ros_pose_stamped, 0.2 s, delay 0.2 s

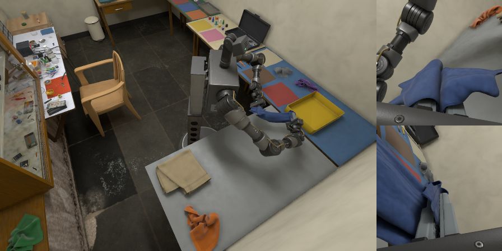R 635 -64 941, 11 99 0, 31 -3 95, 4. L 371 -71 933, -11 -99 0, -65 7 -75, 8. Base. Camera -115 -977 2038, -3 56 -83, 100 7 1
right_pose: {position: {x: 0.6350, y: -0.0641, z: 0.9406}, orientation: {x: -0.149, y: -0.691, z: -0.704, w: 0.071}}
right_gripper: {position: 0.0043}
left_pose: {position: {x: 0.3715, y: -0.0715, z: 0.9330}, orientation: {x: 0.210, y: -0.675, z: 0.647, w: 0.285}}
left_gripper: {position: 0.0079}
base: {forward: 0.0000, left: 0.0000, turn_left: 0.000}

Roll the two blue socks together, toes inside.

right_pose: {position: {x: 0.6508, y: -0.0567, z: 0.9348}, orientation: {x: -0.140, y: -0.694, z: -0.704, w: 0.058}}
right_gripper: {position: 0.0040}
left_pose: {position: {x: 0.3665, y: -0.0708, z: 0.9390}, orientation: {x: 0.216, y: -0.672, z: 0.645, w: 0.292}}
left_gripper: {position: 0.0088}
